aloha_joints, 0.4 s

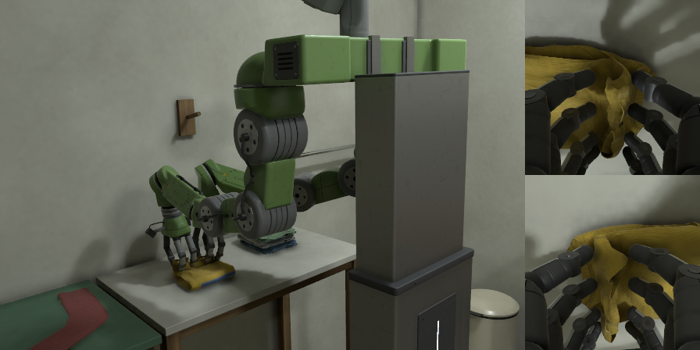R joints -24 27 32 44 141 128 -17, 571 56 49, -3 11 -99, -100 5 4, 32, tips 19 -25 147, 18 23 147, -18 24 147, -18 -24 147. L joints -3 10 54 39 55 -133 -129, 575 143 49, -4 -11 -99, 100 -5 -3, 32, tips 19 25 147, 18 -24 146, -18 -24 147, -18 24 146. Torso joints 684. Base. Camera -649 823 579, 76 -62 -20, -64 -77 -4
[-0.055, 0.182, 0.942, 0.680, 0.967, -2.317, -2.258, 0.25, 0.019, 0.025, 0.147, 0.018, -0.024, 0.146, -0.018, -0.024, 0.147, -0.018, 0.024, 0.146, -0.425, 0.470, 0.561, 0.773, 2.465, 2.230, -0.292, 0.26, 0.019, -0.025, 0.147, 0.018, 0.023, 0.147, -0.018, 0.024, 0.147, -0.018, -0.024, 0.147, 0.684, 0.000, 0.000, 0.000]

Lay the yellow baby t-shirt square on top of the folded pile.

[-0.054, 0.249, 0.896, 0.648, 0.953, -2.297, -2.275, 0.37, 0.019, 0.033, 0.147, 0.018, -0.033, 0.146, -0.018, -0.033, 0.146, -0.018, 0.033, 0.147, -0.415, 0.536, 0.515, 0.730, 2.485, 2.196, -0.282, 0.36, 0.019, -0.033, 0.147, 0.018, 0.033, 0.147, -0.018, 0.033, 0.147, -0.018, -0.033, 0.147, 0.684, 0.000, 0.000, 0.000]
